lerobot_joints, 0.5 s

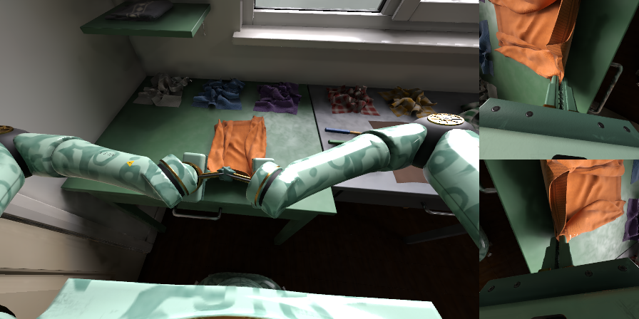R joints 89 20 -103 130 76 -116 60, 419 -34 828, 54 6 -84, 84 1 54, 3. L joints 83 40 -99 138 66 -109 42, 427 117 825, 54 -7 -84, -83 6 -55, 4. Torso joints 238. Base. Head 3 55. Camera 182 4 1261, 57 3 -82, 5 -100 0
{"right_j1.pos": 89.0, "right_j2.pos": 19.7, "right_j3.pos": -103.3, "right_j4.pos": 129.9, "right_j5.pos": 76.0, "right_j6.pos": -116.1, "right_j7.pos": 59.8, "right_grip.pos": 3, "left_j1.pos": 82.7, "left_j2.pos": 39.6, "left_j3.pos": -98.7, "left_j4.pos": 138.2, "left_j5.pos": 66.0, "left_j6.pos": -109.1, "left_j7.pos": 41.6, "left_grip.pos": 4, "t1.pos": 238.1, "forward.pos": 0.0, "left.pos": 0.0, "turn_left.pos": 0.0, "pan.pos": 3.0, "tilt.pos": 54.9}

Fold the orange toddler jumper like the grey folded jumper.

{"right_j1.pos": 84.7, "right_j2.pos": 18.3, "right_j3.pos": -107.6, "right_j4.pos": 130.0, "right_j5.pos": 70.9, "right_j6.pos": -117.4, "right_j7.pos": 63.6, "right_grip.pos": 0, "left_j1.pos": 77.4, "left_j2.pos": 39.1, "left_j3.pos": -102.2, "left_j4.pos": 138.5, "left_j5.pos": 58.9, "left_j6.pos": -109.8, "left_j7.pos": 44.1, "left_grip.pos": 5, "t1.pos": 238.1, "forward.pos": -0.2, "left.pos": -0.1, "turn_left.pos": 0.0, "pan.pos": 3.0, "tilt.pos": 54.9}
